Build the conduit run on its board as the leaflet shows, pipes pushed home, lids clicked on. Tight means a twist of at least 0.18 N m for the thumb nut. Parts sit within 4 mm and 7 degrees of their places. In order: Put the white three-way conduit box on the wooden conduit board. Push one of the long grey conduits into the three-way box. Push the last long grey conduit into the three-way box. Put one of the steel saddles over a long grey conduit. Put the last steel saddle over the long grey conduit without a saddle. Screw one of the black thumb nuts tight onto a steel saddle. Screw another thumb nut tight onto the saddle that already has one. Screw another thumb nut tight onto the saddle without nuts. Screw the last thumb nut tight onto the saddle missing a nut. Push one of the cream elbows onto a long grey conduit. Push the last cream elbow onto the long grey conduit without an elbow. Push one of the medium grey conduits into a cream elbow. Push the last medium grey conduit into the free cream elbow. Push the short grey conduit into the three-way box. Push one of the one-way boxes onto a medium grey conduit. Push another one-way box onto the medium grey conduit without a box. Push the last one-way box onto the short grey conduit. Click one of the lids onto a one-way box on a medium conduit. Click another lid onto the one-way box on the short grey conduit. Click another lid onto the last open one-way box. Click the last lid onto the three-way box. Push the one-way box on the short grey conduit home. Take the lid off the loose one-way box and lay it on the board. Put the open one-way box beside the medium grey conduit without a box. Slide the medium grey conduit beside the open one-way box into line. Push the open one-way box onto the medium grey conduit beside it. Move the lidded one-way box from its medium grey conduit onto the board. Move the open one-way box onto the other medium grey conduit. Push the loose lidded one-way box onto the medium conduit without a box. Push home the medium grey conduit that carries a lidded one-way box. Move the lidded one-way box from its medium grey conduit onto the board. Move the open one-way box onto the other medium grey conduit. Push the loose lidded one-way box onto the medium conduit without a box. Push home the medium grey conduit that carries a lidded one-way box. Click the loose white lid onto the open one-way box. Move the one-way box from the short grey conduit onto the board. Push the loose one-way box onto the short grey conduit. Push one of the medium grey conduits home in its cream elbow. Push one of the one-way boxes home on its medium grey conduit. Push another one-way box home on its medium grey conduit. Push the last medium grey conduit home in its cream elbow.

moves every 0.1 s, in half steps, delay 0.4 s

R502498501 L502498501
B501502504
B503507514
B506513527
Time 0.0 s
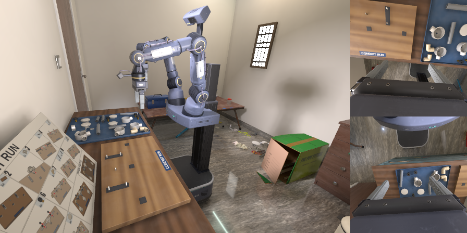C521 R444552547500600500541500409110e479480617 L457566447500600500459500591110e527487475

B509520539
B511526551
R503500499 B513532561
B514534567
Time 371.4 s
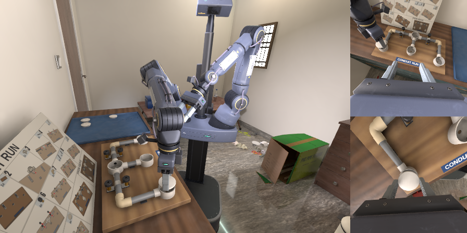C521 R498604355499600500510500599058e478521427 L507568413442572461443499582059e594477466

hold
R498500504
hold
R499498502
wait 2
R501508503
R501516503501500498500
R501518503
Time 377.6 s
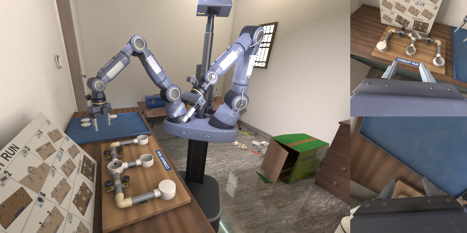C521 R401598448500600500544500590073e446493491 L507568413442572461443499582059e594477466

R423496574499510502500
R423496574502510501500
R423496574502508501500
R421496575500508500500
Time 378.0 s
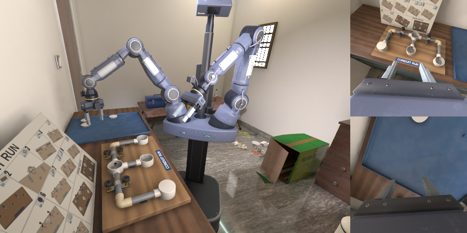C521 R382598467500600500550500586073e442496495 L507568413442572461443499582059e594477466

R424498573500508500500
R431504569499508502500
R441512559499506502500
R460532540
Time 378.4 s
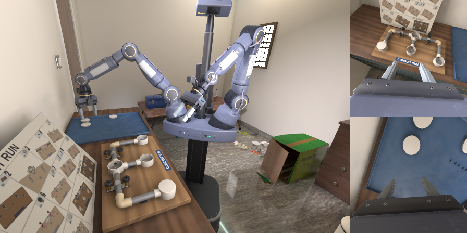C521 R367598481501600500555500583073e434503498 L507568413442572461443499582059e594477466

R484550516
R497544505
R502528501
R504514502
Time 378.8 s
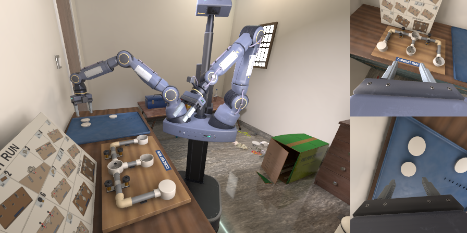C521 R354602494501600500559500581073e426513501 L507568413442572461443499582059e594477466

R502506501
R502500501
R502500501
R502498501500502500500
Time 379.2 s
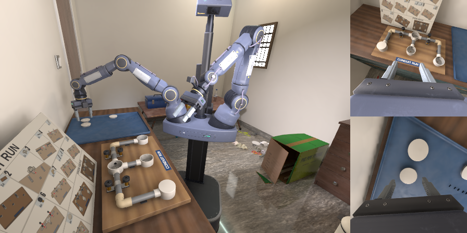C521 R353609494500600500559500581073e424517501 L507568413442572461443499582059e594477466

hold
hold
hold
hold
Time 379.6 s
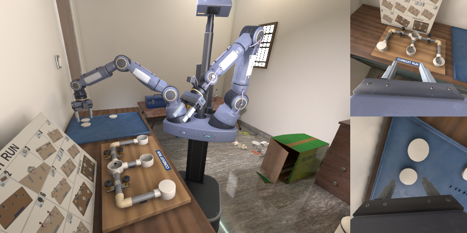C521 R353609494500600500559500581073e424517501 L507568413442572461443499582059e594477466

hold
R504498500
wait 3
R504520500
R505540498500498500500
R503540499
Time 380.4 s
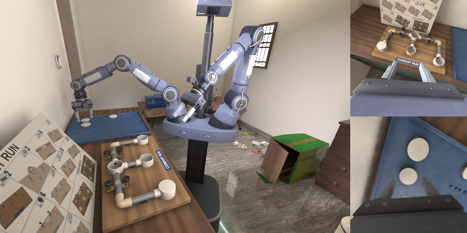C521 R353609494501600500559500581073e424517501 L507568413442572461443499582059e594477466

R502526501
R502512501501500503500
R504506502
hold
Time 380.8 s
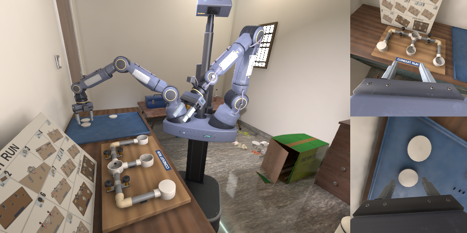C521 R354617494501600500559500581073e422520501 L507568413442572461443499582059e594477466

hold
R502498501500500500460
R502498501500500500460
R502498501500500500460
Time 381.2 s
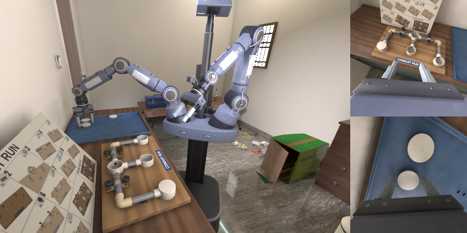C521 R354618494500600500559500581073e422520501 L507568413442572461443499582059e594477466

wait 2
R502496501498500499460
R502496501498500499490
R502498501500500500490
R504498502500500500490
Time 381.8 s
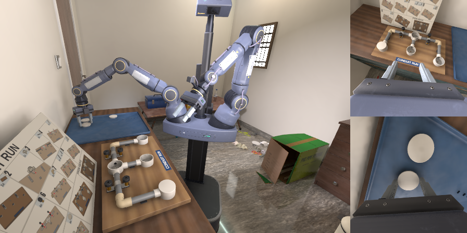C521 R354618494500600501559500581058e422521501 L507568413442572461443499582059e594477466

hold
hold
R502498501
hold
hold
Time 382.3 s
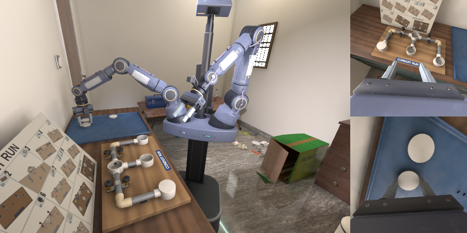C521 R354618494501600500559500581058e422521501 L507568413442572461443499582059e594477466

hold
R502468501
R504436500
R509416496
R520416488500498500500
R541438470500494500500
R564462453500492500500
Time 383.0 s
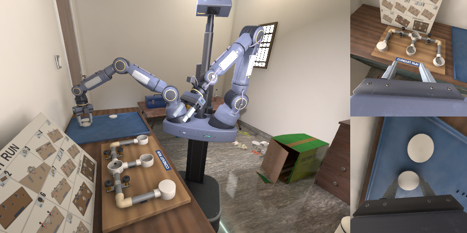C521 R354612494500600500559500581058e423517501 L507568413442572461443499582059e594477466

R581482439500490500500
R587490436500490500500
R588494434500490500500
R587494436500490500500
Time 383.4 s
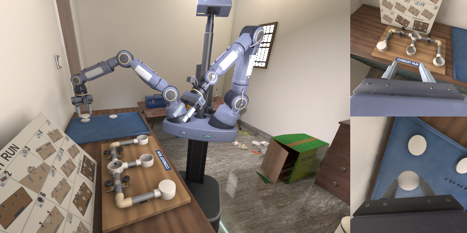C521 R360599489500600500556500583058e432506500 L507568413442572461443499582059e594477466

R589494432501490498500
R588494434501490498500
R588494434498488499500
R588494434498488499500
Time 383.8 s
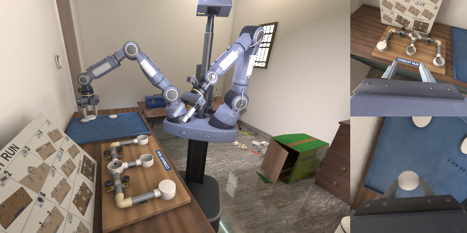C521 R380597472499600500549500587058e442496497 L507568413442572461443499582059e594477466

R589494432500490500500
R589494432500490500500
R589494432500490500500
R591494433500490500500
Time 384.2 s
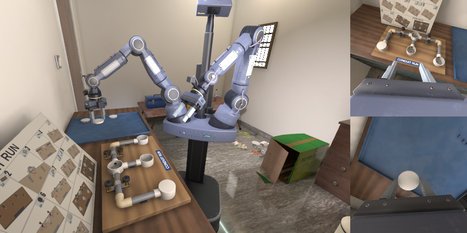C521 R396597459500600500542500591058e449491495 L507568413442572461443499582059e594477466

R591494433498490499500
R591494433498488499500e499502481
R591494433501488498500e495506475
R589494432501490498500
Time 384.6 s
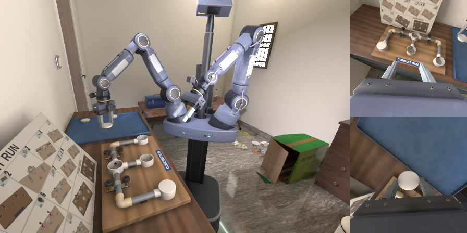C521 R417596442500600501535500594058e452489493 L507568413442572461443499582059e594477466

R588494434500490500500
R588494434500490500500
R585494435498490499500
R585494435498490499500
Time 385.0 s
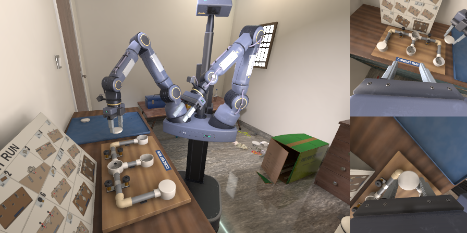C521 R434595428500600501528499596058e452489487 L507568413442572461443499582059e594477466

R587494436500490500500
R588496434500488500500
R584500438498490499500
R569510449498492499500
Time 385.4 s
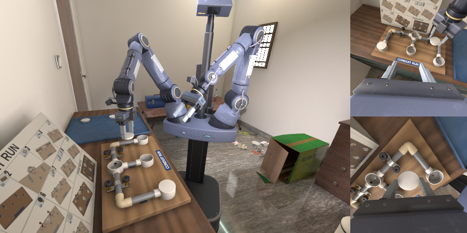C521 R455594411500600501519499598058e453492476 L507568413442572461443499582059e594477466

R544532469
R521550486500498500500
R506546497
R502530501
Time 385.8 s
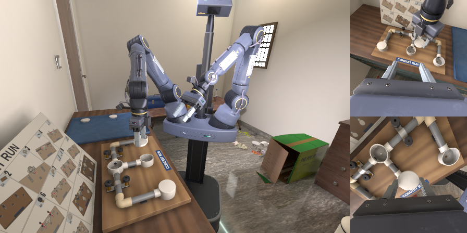C521 R470594399500600501513499599058e456496463 L507568412442572461443499582059e594477466

R501516503
R501506503
hold
R502500501
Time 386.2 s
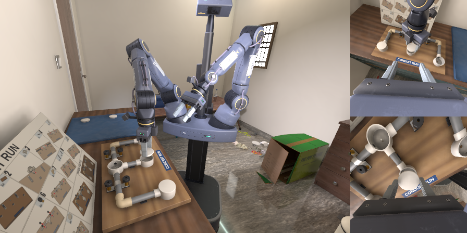C521 R474604395501600501511499599058e456500456 L507568413442572461443499582059e594477466

hold
hold
hold
R499506502
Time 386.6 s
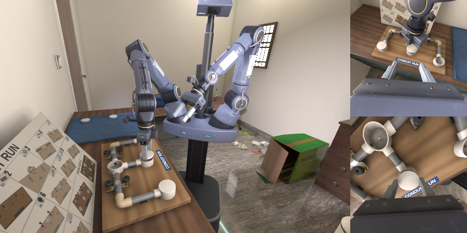C521 R474605395500600501511499599058e456501456 L507568413442572461443499582059e594477466

R500514500500498500500
R500514500
R499512502
R500512504
R500516504
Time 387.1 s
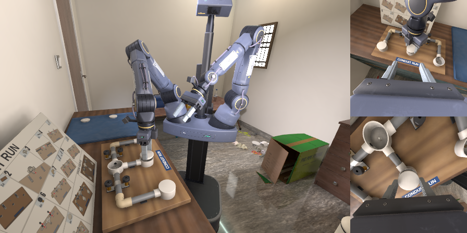C521 R474606395500600501511499599058e456501455 L507568413442572461443499582059e594477466

R501514503
R502518505
R502520505500500500500
R501520507
